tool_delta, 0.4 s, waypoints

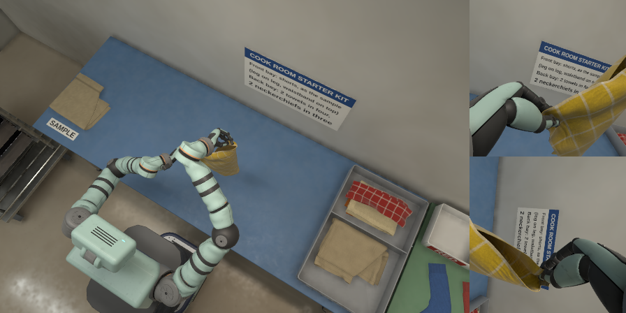R -44 1127 463, 70 71 -3, 8 -3 100, 0, tips 13 40 103, 19 44 106, 3 37 104. L -185 1305 478, 89 44 -15, -18 2 -98, 0, tips 13 -35 105, 19 -41 105, 4 -34 103. Base. Camera 1707, -2 94 34, 100 2 0

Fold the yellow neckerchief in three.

R505496509485519497500t505529481i495473485m501491494 L501488480494484517500t505464478i496524485m501508494 B500501500
